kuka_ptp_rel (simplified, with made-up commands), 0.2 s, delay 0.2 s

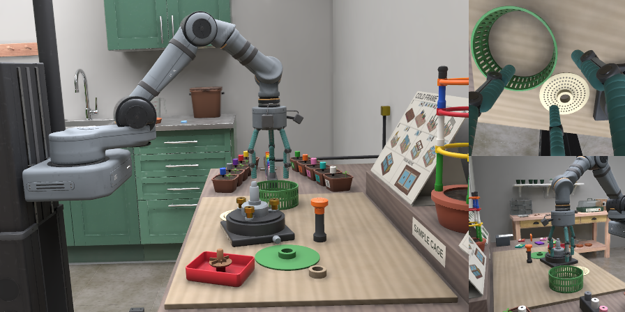R joints -32 12 33 97 -16 59 131, 558 208 124, -1 -1 -100, 80 -60 0, 92. Torso joints 744. Base. Camera 514 -1223 439, -4 98 -18, 100 4 -4

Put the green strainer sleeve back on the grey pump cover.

PTP_REL {A1 -0.68, A2 -0.64, A3 2.80, A4 -2.71, A5 0.07, A6 -0.12, A7 1.34}
